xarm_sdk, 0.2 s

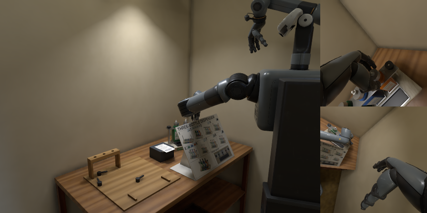R 387 118 691, -7 -39 -92, 89 39 -23, 96, tips 17 -13 122, 29 106 123, 6 107 125, -18 107 121. L 619 481 183, -1 0 -100, -89 -46 0, 40, tips 16 -19 123, 26 -75 124, 6 -75 124, -13 -41 64. Base. Camera -967 268 653, 93 29 -23, 29 -96 -1
right.set_servo_cartesian([386.5, 117.7, 690.7, -165.8, 18.9, 118.3])
right.set_gripper_position(850)
right.move_thumb(16.8, -12.8, 121.9)
right.move_index(29.1, 106.0, 123.5)
right.move_middle(5.6, 107.0, 124.6)
right.move_ring(-18.0, 106.8, 121.1)
left.set_servo_cartesian([618.6, 481.0, 183.4, 179.8, 0.4, -62.8])
left.set_gripper_position(350)
left.move_thumb(16.2, -19.0, 123.0)
left.move_index(26.1, -75.3, 124.3)
left.move_middle(5.6, -74.9, 124.1)
left.move_ring(-13.2, -41.1, 63.8)
base.move(0.0, 0.0, 0.0)

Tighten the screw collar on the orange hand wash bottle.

right.set_servo_cartesian([387.1, 117.5, 690.8, -165.9, 18.9, 118.3])
right.move_thumb(16.8, -12.7, 121.9)
right.move_index(29.1, 105.9, 123.5)
left.set_servo_cartesian([620.5, 482.3, 185.1, 180.2, 0.6, -36.6])
left.set_gripper_position(352)
left.move_thumb(15.6, -19.1, 123.0)
left.move_index(25.7, -74.6, 124.3)
left.move_ring(-13.4, -40.9, 65.6)
base.move(-0.1, 0.0, 0.0)
